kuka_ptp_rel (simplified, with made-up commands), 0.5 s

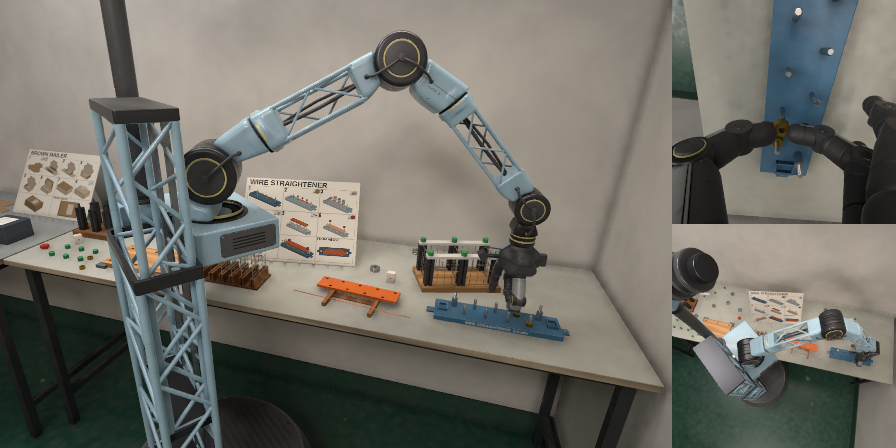R joints 30 55 -11 84 14 41 -89, 672 -468 72, 1 0 -100, 74 67 0, 10, tips 0 -20 158, 30 95 176, 0 13 160, -30 95 176. Torso joints 576. Base. Camera -267 -939 653, 56 75 -36, 81 -59 2

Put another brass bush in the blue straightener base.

PTP_REL {A1 0.15, A2 0.87, A3 0.26, A4 -0.13, A5 0.04, A6 -0.80, A7 -0.01}
GRIP(0.0)
